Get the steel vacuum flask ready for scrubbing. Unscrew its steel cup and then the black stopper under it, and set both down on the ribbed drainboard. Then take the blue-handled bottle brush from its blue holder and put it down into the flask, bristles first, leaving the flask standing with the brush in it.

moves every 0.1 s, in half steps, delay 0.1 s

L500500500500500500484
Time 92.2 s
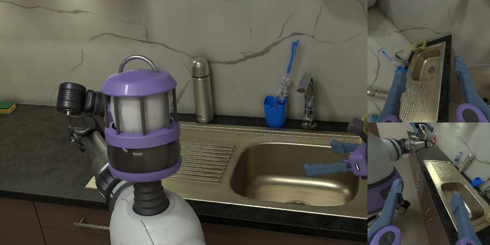C529 R554674508430535562567502574100e573717428 L461667569592537514503529404100e401703617

L512496517
L529492542497498501500
L544494572496496500500
L555498595494494499500
L557506609496492500500
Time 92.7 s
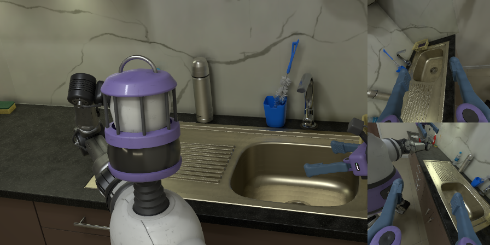C529 R554674508430535562567502574100e573717428 L470666583591538515505526403084e405711618

L552516615497490501500
L545526619498488499500
L538534620500486500500
L531540621502484501500e506556483
L523544619504484500500e503554479
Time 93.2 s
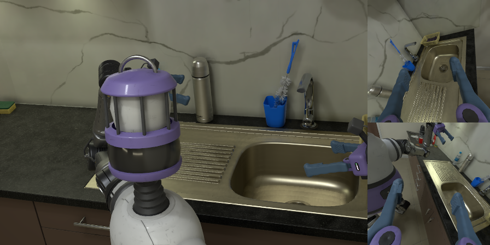C529 R554674508430535562567502574100e573717428 L482674615589540524515524404084e409727615

L514548620504482500500
L507552621503482499500
L502552623504480497500
L497552623504478495500
L492552620503478495500
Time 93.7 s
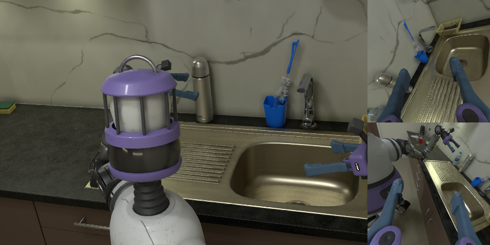C529 R554674508430535562567502574100e573717428 L485688648584537539531526409084e411740609

L490554619501476494500
L490556619497474492500
L491558617494472490500
L494560616490468489500
L496562615487466490500
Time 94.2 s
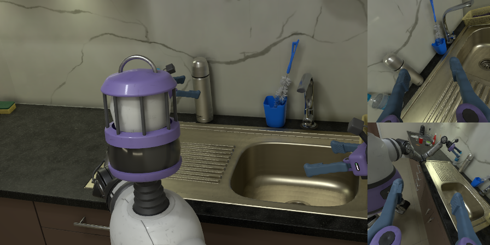C529 R554674508430535562567502574100e573717428 L483703680575534557553519418084e413746606

L499566615483462490500
L501566615480456491500
L493556607480450491500e542488520
L481540597483448494500e545484521
L482522567490460498500
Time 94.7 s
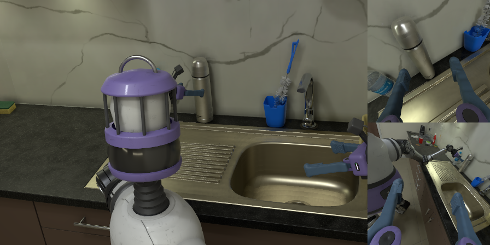C529 R554674508430535562567502574100e573717428 L481720710551541576583501444084e422743610

L488506530496480498500
hold
hold
L503500504
L510506516
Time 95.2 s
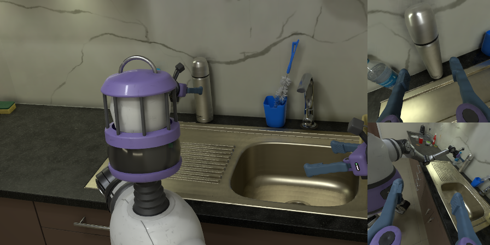C529 R554674508430535562567502574100e573717428 L480721714544542579587500451084e424742611

L519510529
L528518544
L533522556
L538524560
L537524557500498500500
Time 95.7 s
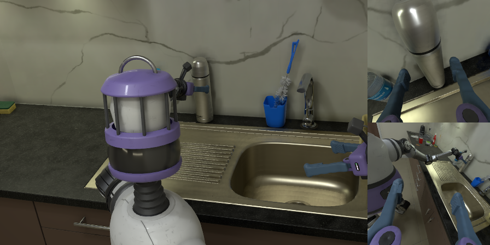C529 R554674508430535562567502574100e573717428 L488726726544543579587500451084e433735616

L531520546
L523514531
L510506516
hold
L500500500
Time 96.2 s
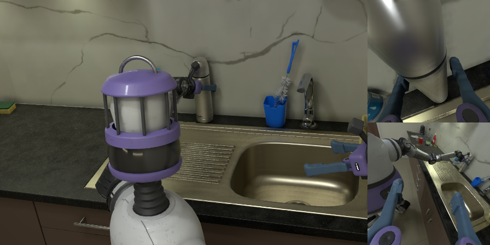C529 R554674508430535562567502574100e573717428 L493729733543543579588500452084e441729618

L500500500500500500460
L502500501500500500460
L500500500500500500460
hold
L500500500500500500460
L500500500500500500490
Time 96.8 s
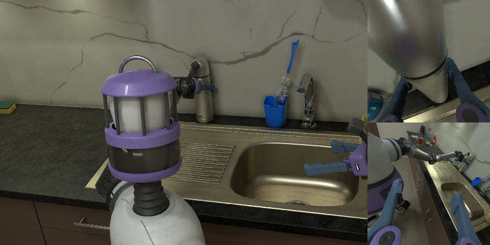C529 R554674508430535562567502574100e573717428 L493729733543543579588500452066e441729618

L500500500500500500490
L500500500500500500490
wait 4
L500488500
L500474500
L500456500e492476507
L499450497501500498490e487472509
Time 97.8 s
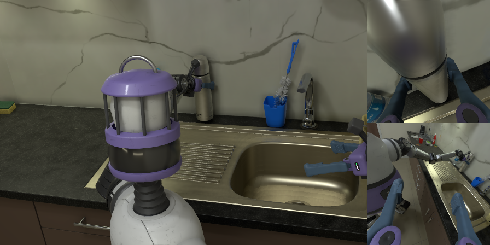C529 R554674508430535562567502574100e573717428 L493724734543543579588500452067e441726619

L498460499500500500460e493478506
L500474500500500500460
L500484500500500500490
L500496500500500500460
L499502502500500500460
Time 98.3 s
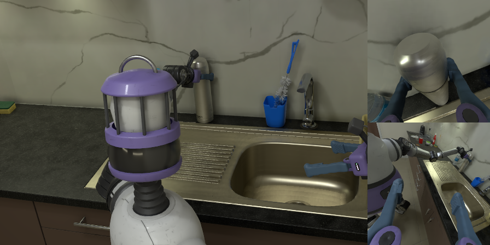C529 R554674508430535562567502574100e573717428 L493717733543542580588500452067e440723620

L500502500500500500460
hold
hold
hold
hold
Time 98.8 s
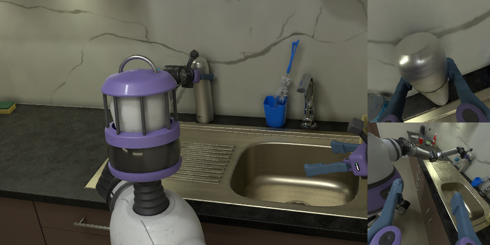C529 R554674508430535562567502574100e573717428 L493717733543542580588500452065e440723620

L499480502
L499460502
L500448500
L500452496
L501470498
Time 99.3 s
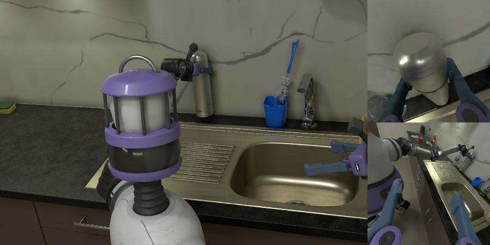C529 R554674508430535562567502574100e573717428 L493709733543543580588500452065e442718622

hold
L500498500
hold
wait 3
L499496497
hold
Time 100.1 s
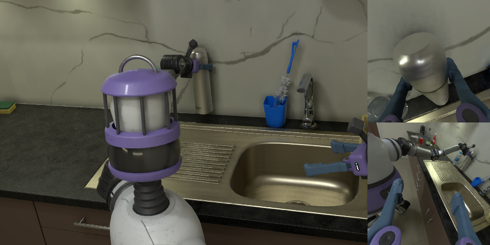C529 R554674508430535562567502574100e573717428 L493708734543542580588500452065e442717622

hold
L500498500
hold
L505494489500502500500
L515486469500506500500
L527480444500512500500
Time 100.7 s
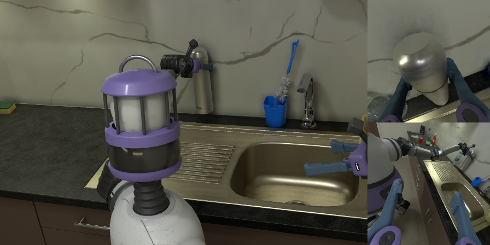C529 R554674508430535562567502574100e573717428 L495706731545542579587500451065e440719622

L540474420500516500500
L555474402500522500500
L570478394500526500500
L580488392500528500500
L584494392501532498500
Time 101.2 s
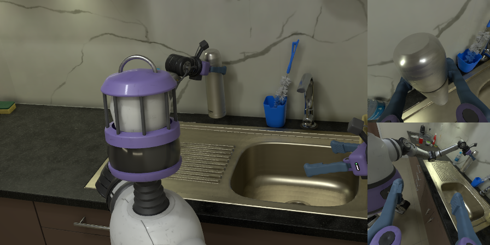C529 R554674508430535562567502574100e573717428 L510701705559542568575500434065e435726619

R499510506502502501500 L583498391501532498500
R497526516502508501500 L575500387500532500500
R495548533503514504500 L567502381500534500500e510526489
R495568548506520505500 L558502377500534500500
R493586561508526506500 L549504373500532500500
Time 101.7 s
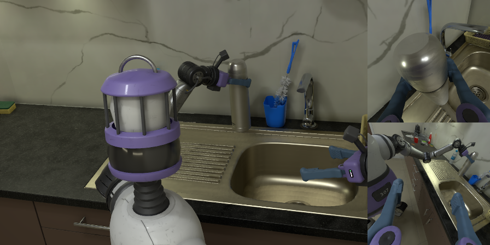C529 R553683515435532569574502568100e571726426 L529701674577542548553500415065e436733617

R492596567510528507500 L544502370500532500500
R492600569510528507500 L538502368500534500500e508524488
R493602572511530505500 L534504368500534500500
R493602572511530505500 L529504368500532500500
R491602571511530505500 L528504367500532500500
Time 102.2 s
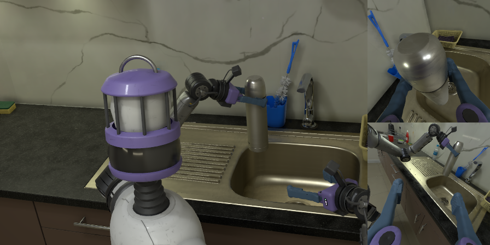C529 R551711534455521587589501546100e560746424 L539703638588542524526501403065e438739614

R493602572512530503500 L527506364500534500500
R493600572512530503500e439568517 L524504365500534500500e527520486
R491594575510528502500 L522504364498532499500
R489582583508524502500 L522504364498532499500
R488564590506518501500 L522506369500532500500
